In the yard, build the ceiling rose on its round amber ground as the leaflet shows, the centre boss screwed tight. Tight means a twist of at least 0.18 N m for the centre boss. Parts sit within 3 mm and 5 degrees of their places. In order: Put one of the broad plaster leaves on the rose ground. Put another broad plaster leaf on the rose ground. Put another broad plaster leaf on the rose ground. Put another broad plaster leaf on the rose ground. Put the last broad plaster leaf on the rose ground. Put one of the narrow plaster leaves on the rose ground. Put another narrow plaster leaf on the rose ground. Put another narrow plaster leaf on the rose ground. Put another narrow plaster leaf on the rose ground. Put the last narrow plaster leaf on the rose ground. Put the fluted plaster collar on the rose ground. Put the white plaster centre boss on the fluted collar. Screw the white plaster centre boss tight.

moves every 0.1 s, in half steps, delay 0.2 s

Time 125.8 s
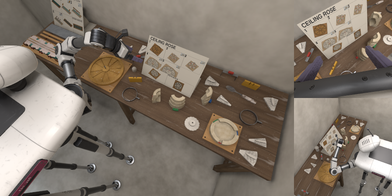C563 R481656397561575525552486416110e375658410

B501462500
B501465500
B501468500
B500471500
B500473500
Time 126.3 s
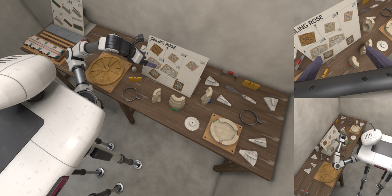C563 R498656387561575525552486416110e391658401

B500477500
B501480500
B501484500
B500487500
B500491500
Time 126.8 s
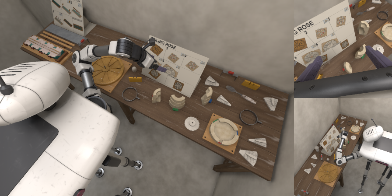C563 R509656381561575525552486416110e401658395

hold
hold
hold
hold
hold
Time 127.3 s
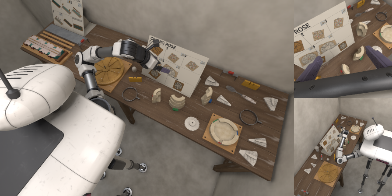C563 R512656380561575525552486416110e403658394

hold
hold
R528512497514504508460
R559524491526508513460
R585534483520512511460
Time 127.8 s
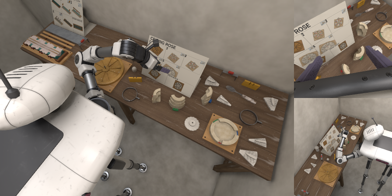C563 R515657380559575529551493414110e405656394

R597538478508514503460
R603540477503516500460
R605542474501518498460
R606542469500520500500
R604542465500520500500
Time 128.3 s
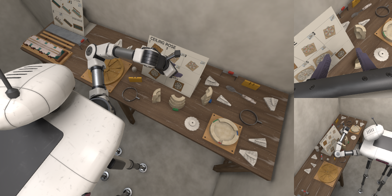C563 R538666375560575527540500408050e427650399

R602542461500520497500e592520504
R600542457500522497500e588528501
R597542452498522499500e591528495
R595542445500524500500
R590544439501524498500
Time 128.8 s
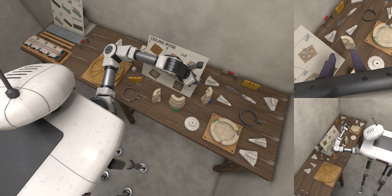C563 R566678363564576513521500402039e450655399

R588544435500524497500
R585542429498524499500
R581542427498524499500
R578542421498524499500
R573542418501524498500
